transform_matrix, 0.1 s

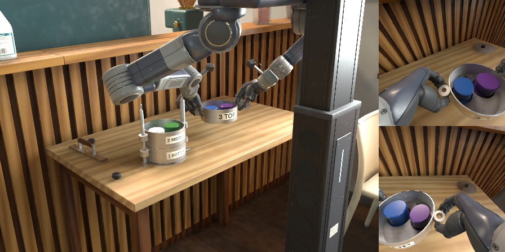R 369 -208 104, 25 43 -87, 87 -49 1, 23, tips 16 28 124, 24 66 126, 6 65 124, -10 43 56, -22 41 51. L 427 -34 106, -8 -45 -89, -99 17 1, 23, tips 17 -27 124, 24 -65 125, 7 -64 125, -10 -43 56, -22 -42 51. Base. Camera -628 965 579, 70 -63 -34, -68 -74 -2
right matrix: 0.421 0.872 0.249 0.369 0.761 -0.489 0.427 -0.208 0.494 0.010 -0.869 0.104; gripper: 0.023; thumb: 0.016 0.028 0.124; index: 0.024 0.066 0.126; middle: 0.006 0.065 0.124; ring: -0.010 0.043 0.056; little: -0.022 0.041 0.051
left matrix: -0.150 -0.985 -0.085 0.427 -0.874 0.172 -0.454 -0.034 0.461 0.006 -0.887 0.106; gripper: 0.023; thumb: 0.017 -0.027 0.124; index: 0.024 -0.065 0.125; middle: 0.007 -0.064 0.125; ring: -0.010 -0.043 0.056; little: -0.022 -0.042 0.051
base: 0.000 0.000 0.000

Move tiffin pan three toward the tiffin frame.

right matrix: 0.423 0.870 0.253 0.369 0.762 -0.493 0.421 -0.205 0.490 0.014 -0.871 0.106; gripper: 0.008; thumb: 0.017 0.047 0.118; index: 0.022 0.054 0.122; middle: 0.006 0.059 0.122; little: -0.021 0.041 0.051
left matrix: -0.151 -0.985 -0.085 0.429 -0.869 0.173 -0.464 -0.025 0.471 0.003 -0.882 0.107; gripper: 0.008; thumb: 0.018 -0.046 0.118; index: 0.022 -0.053 0.121; middle: 0.006 -0.057 0.123; ring: -0.010 -0.044 0.056; little: -0.021 -0.041 0.051
